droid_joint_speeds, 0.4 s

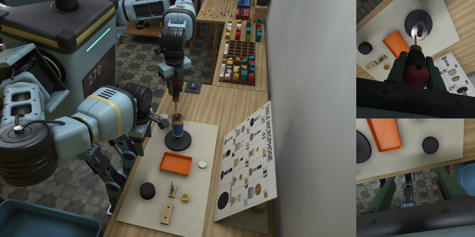R joints 119 53 -114 132 -89 76 -105, 335 -220 252, 0 -1 -100, 3 -100 1, 74. L joints 111 14 -91 102 -81 89 -138, 392 -3 328, 1 -1 -100, 71 70 0, 31. Torso joints 500. Base. Camera 582 -687 889, -18 68 -71, 97 24 -2

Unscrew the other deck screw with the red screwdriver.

[-0.01, 0.00, 0.00, -0.01, 0.00, 0.00, 0.00, 0.32, -0.01, 0.00, -0.06, 0.00, -0.01, -0.06, -0.01, 1.00, 0.002, 0.000, 0.000, 0.000]
